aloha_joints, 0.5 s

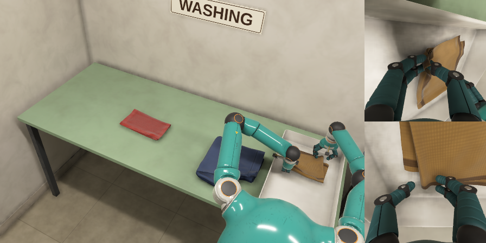R joints 122 36 -72 45 85 -87 -59, 718 -104 34, 16 1 -99, -9 100 -1, 42, tips 0 -30 146, 12 29 146, -12 29 147. L joints 141 52 -102 115 -107 69 99, 554 47 34, 51 0 -86, 86 1 51, 0, tips 0 8 145, 12 -6 145, -12 -5 147. Torso joints 315. Base. Camera -712 51 1297, 68 33 -66, 47 -88 3
[2.453, 0.912, -1.784, 2.009, -1.875, 1.210, 1.731, 0.00, 0.000, 0.008, 0.145, 0.012, -0.006, 0.145, -0.012, -0.005, 0.147, 2.129, 0.629, -1.264, 0.787, 1.485, -1.524, -1.037, 0.33, 0.000, -0.030, 0.146, 0.012, 0.029, 0.146, -0.012, 0.029, 0.147, 0.315, 0.000, 0.000, 0.000]

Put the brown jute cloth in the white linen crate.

[2.453, 0.912, -1.784, 2.008, -1.875, 1.210, 1.731, 0.00, 0.000, -0.008, 0.137, 0.012, 0.005, 0.140, -0.012, 0.010, 0.140, 2.114, 0.624, -1.264, 0.788, 1.477, -1.509, -1.035, 0.32, 0.000, -0.027, 0.146, 0.012, 0.027, 0.146, -0.012, 0.026, 0.147, 0.315, 0.000, 0.000, 0.000]
